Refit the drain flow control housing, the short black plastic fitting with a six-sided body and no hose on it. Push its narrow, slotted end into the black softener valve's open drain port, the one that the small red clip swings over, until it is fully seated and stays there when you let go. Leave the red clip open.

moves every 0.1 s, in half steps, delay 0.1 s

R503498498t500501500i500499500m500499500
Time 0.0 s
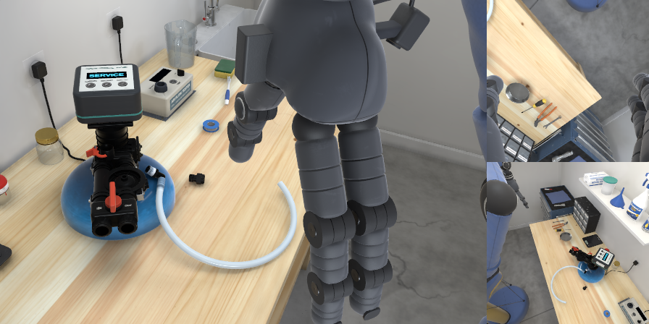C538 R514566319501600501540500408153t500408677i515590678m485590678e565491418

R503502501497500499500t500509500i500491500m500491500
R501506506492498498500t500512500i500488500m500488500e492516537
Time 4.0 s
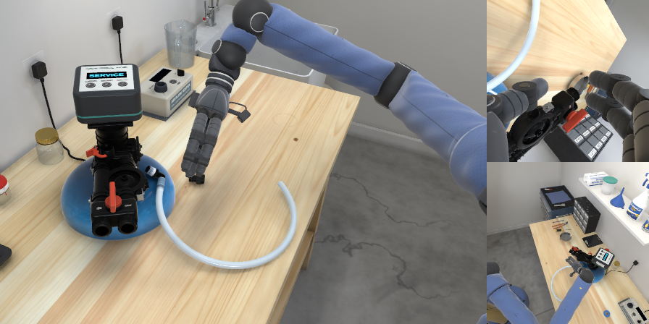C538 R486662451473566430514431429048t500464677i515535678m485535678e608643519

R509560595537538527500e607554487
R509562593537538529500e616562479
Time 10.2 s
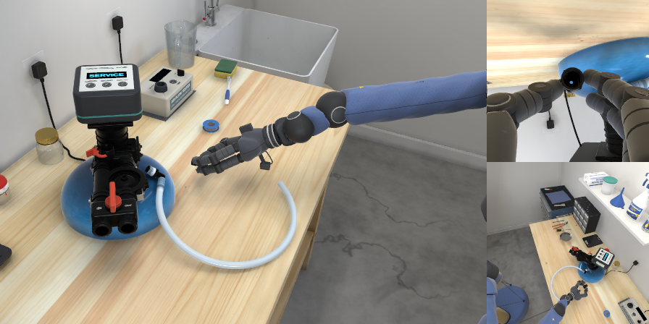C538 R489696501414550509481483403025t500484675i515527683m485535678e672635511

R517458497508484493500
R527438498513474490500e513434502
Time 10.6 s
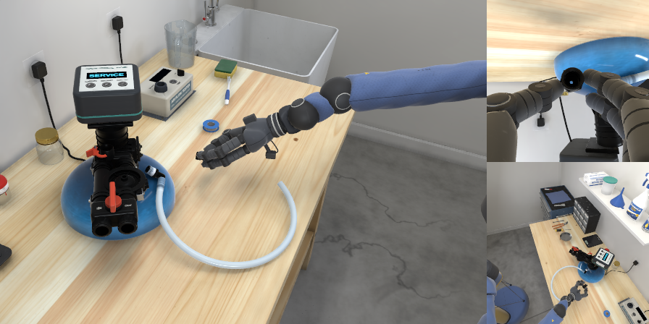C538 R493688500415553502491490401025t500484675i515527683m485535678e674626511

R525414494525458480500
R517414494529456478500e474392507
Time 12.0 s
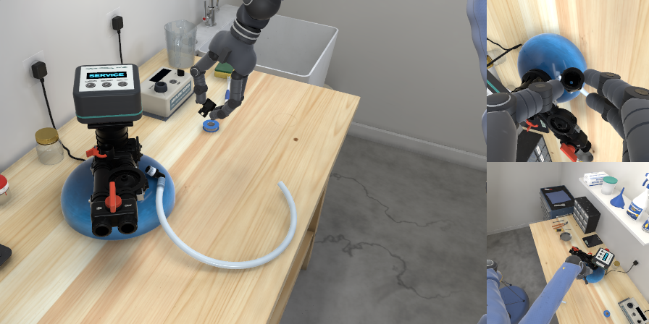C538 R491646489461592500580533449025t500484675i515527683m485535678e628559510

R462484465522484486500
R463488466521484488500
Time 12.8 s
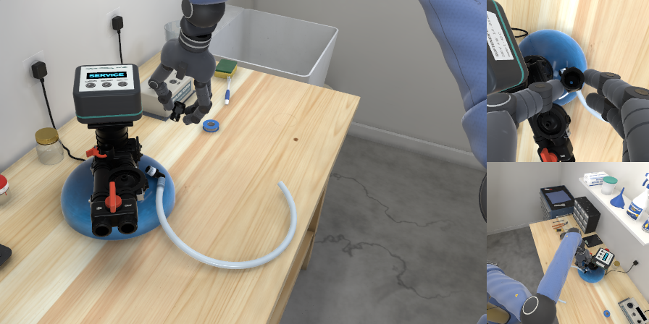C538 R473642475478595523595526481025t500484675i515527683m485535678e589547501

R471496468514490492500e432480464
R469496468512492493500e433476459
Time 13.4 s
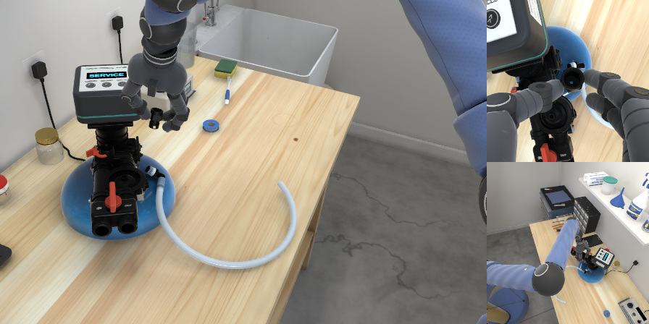C538 R463642466485593534598518494025t500484675i515527683m485535678e568537485

R464496461514492492500e434446407
R460498457513490490500e428466413
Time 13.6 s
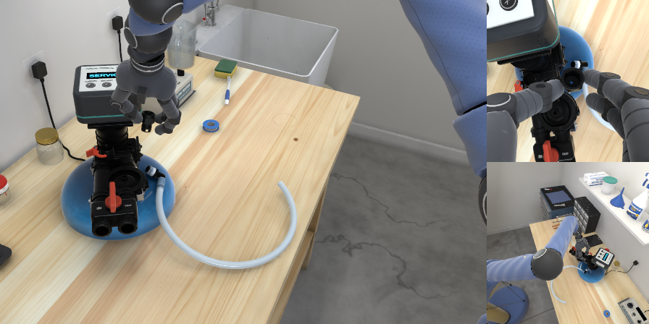C538 R458642461487591539599514498025t500484675i515527683m485535678e561529475

R455502453513490490500
R455502453514490492500
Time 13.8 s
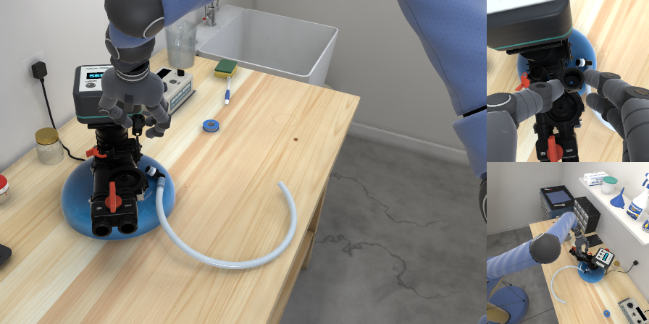C538 R454643457490589544599510503025t500484675i515527683m485535678e553524464

R459502455514490492500
R469500460510492494500
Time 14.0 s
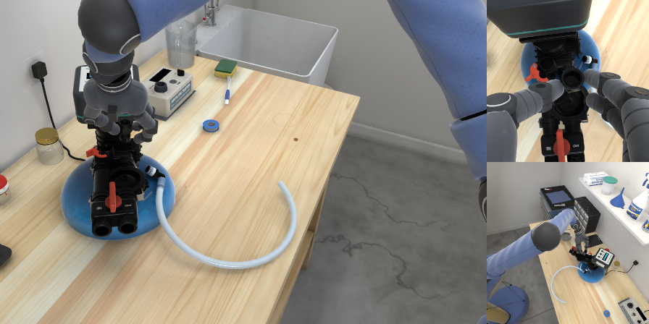C538 R450643453491588547600507506025t500484675i515527683m485535678e545522454

R480498470507496496500
R490498483503496498500
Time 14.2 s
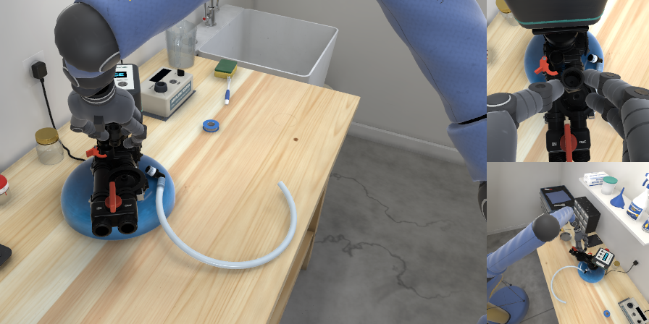C538 R444644447493585552599502510025t500484675i515527683m485535678e539521446

R496498493
hold
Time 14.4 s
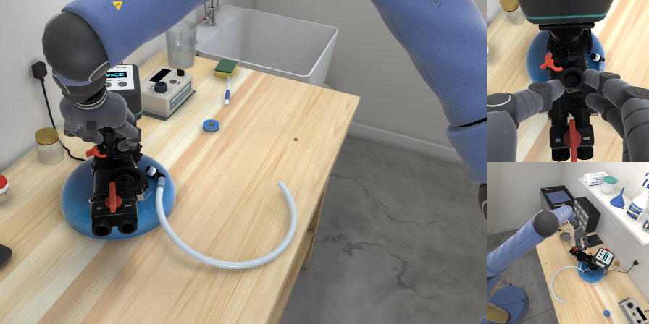C538 R443644446494585553599501511025t500484675i515527683m485535678e536521442

hold
hold
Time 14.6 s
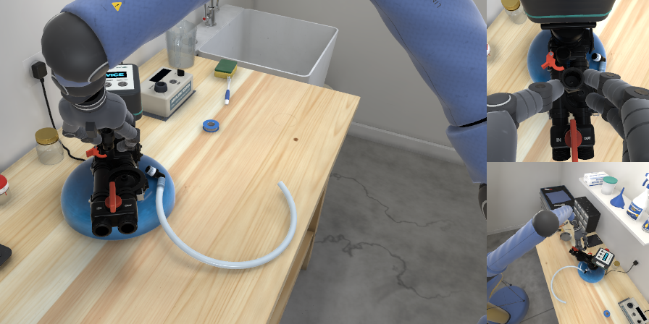C538 R442644445493585553599501512025t500484675i515527683m485535678e536521442

R503496498
hold
R507494500
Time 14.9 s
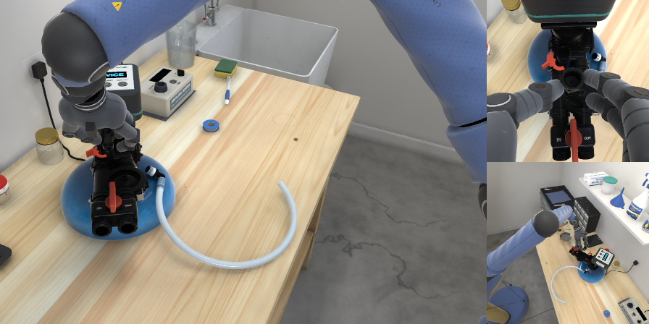C538 R442644445493585553599501512025t500484675i515527683m485535678e536521442

R508494502
hold
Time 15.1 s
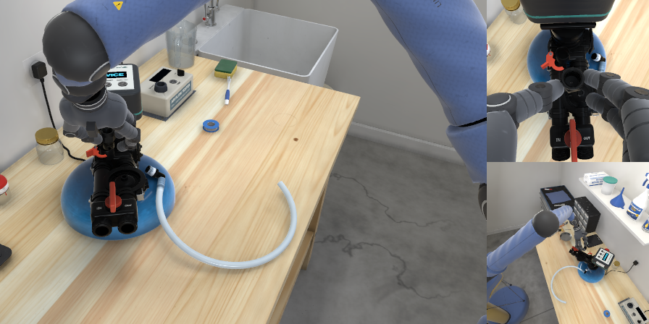C538 R442644445493585553599501512025t500484675i515527683m485535678e536521442

hold
hold
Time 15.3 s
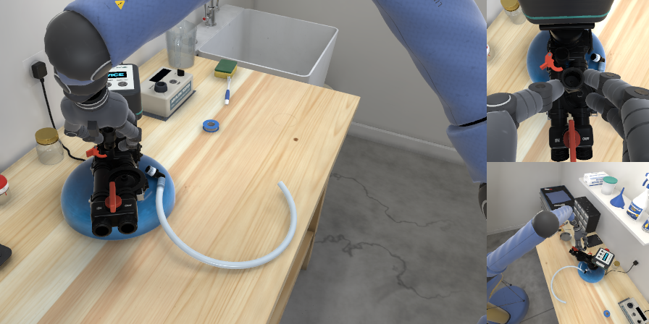C538 R443644446493585553599501512025t500484675i515527683m485535678e537521443

R497502514
R489510532502500499500
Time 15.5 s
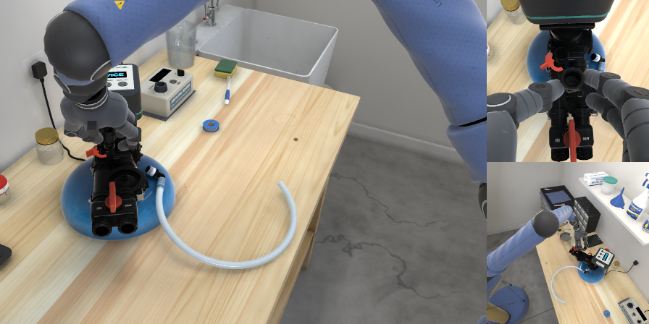C538 R443644446493585553599501512025t500484675i515527683m485535678e536521443

R483518550
R479524557
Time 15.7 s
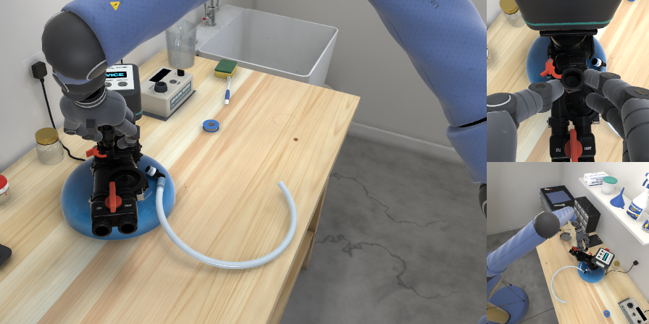C538 R441646451494584553599500512025t500484675i515527683m485535678e536522444

R483526553
R487526541501500502500
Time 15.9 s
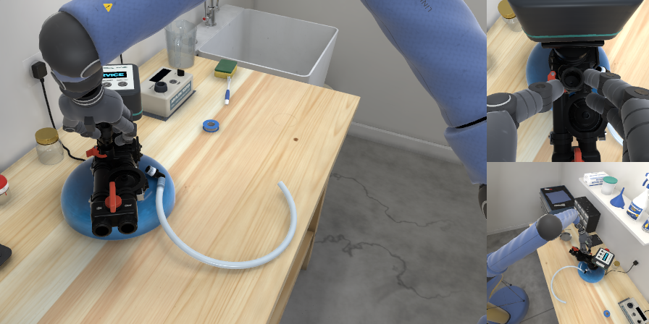C538 R439649456494585553599500511025t500484675i515527683m485535678e534525446

R493522523
R498518508
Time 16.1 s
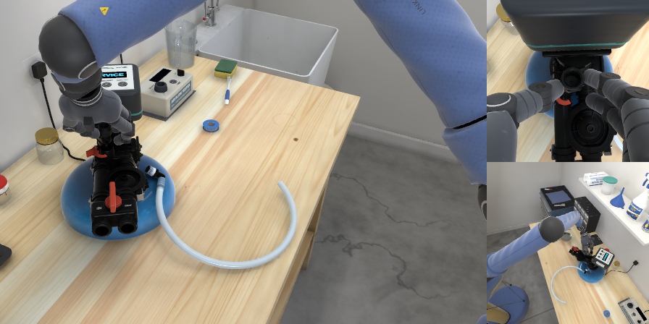C538 R437652461494585553599500511025t500484675i515527683m485535678e533527448

R503508501
hold
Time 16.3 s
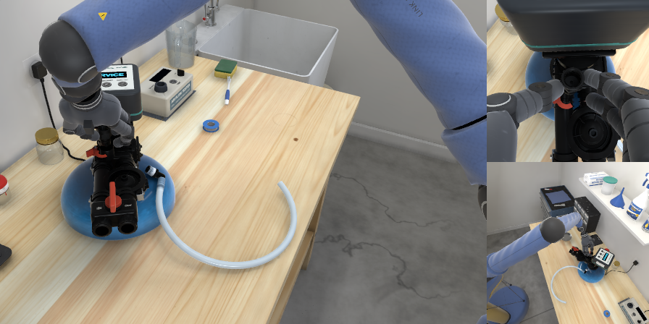C538 R436655462494584553599500511025t500484675i515527683m485535678e532528448

hold
R504496500
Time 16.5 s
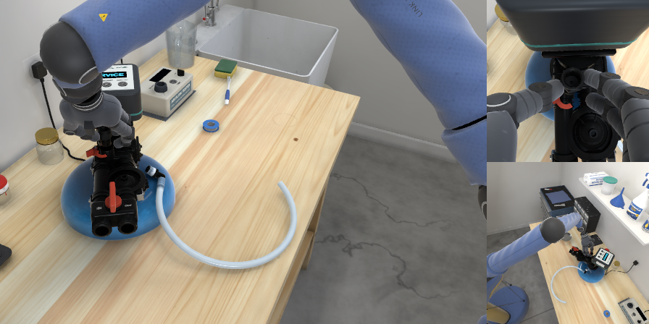C538 R436655462494584553599500511025t500484675i515527683m485535678e532529448

R503500501
R503504501
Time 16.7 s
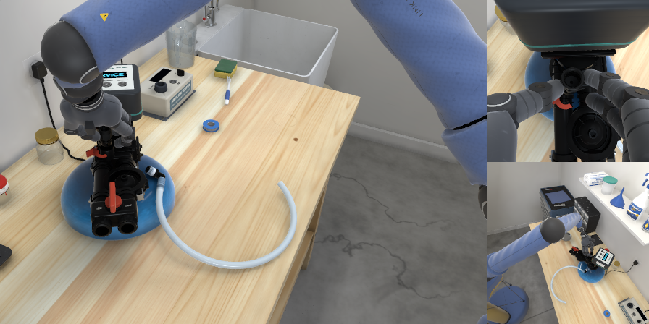C538 R436655462494584553599500511025t500484675i515527683m485535678e532529448

R503506501
R504506500
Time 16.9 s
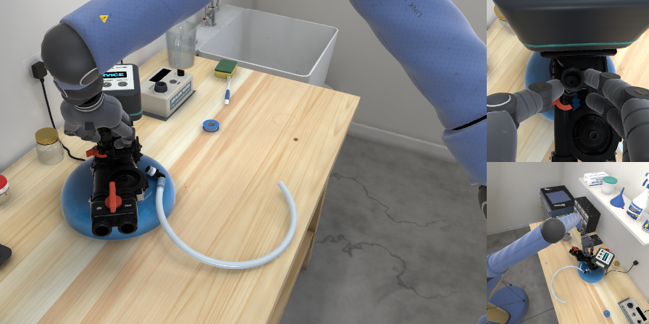C538 R436656462494584553599500511025t500484675i515527683m485535678e532529449

R503504498
R503504498
